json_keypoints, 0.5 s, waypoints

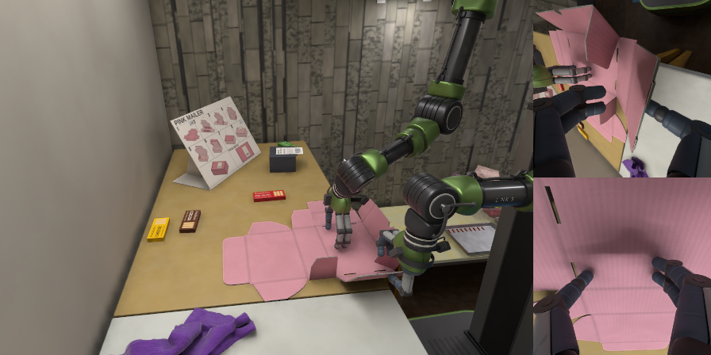R 508 -96 20, 9 2 -100, -7 100 2, 82, tips 0 -50 146, 12 49 147, -12 50 147. L 466 152 93, 9 -61 -79, 3 80 -61, 41, tips 0 30 130, 12 -28 131, -12 -28 131. Base. Camera 809 766 643, -11 -90 -43, -99 14 -4
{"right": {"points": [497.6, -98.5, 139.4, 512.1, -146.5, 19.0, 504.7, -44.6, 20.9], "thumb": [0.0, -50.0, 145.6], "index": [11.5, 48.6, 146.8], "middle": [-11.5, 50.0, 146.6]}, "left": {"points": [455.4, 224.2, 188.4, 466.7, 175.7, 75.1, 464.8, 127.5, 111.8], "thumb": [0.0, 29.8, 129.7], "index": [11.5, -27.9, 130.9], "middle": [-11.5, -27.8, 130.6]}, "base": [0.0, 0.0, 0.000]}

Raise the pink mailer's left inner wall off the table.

{"right": {"points": [494.5, -100.3, 126.1, 508.5, -141.9, 6.2, 502.1, -55.1, 6.9], "thumb": [0.0, -45.0, 146.6], "index": [11.5, 34.6, 147.8], "middle": [-11.5, 50.4, 146.3]}, "left": {"points": [454.7, 128.2, 233.7, 476.0, 84.7, 120.1, 468.8, 36.2, 152.5], "thumb": [0.0, 28.3, 129.6], "index": [11.5, -28.0, 130.9], "middle": [-11.5, -27.9, 130.5]}, "base": [0.1, -0.1, 0.000]}
